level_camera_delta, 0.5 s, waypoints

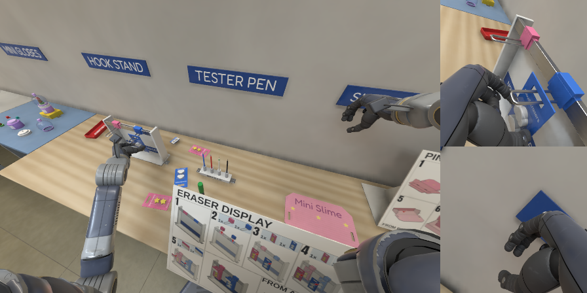R 406 276 374, 5 94 33, 15 -33 93, 27, tips 16 26 124, 23 67 126, 7 67 125, -10 40 66, -21 39 59. L -371 465 462, 28 50 82, 95 0 -32, 25, tips 15 -19 124, 16 -73 126, 6 -45 63, -10 -43 56, -22 -42 51. Base. Camera 596, 0 71 70, 100 0 0

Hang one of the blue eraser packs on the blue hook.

R500500500500500500499t500499500i500500500m500500500r500500500l499500500 L502502501500500501507t500505500i500493500m500500508r500502507l501503508 B500500500
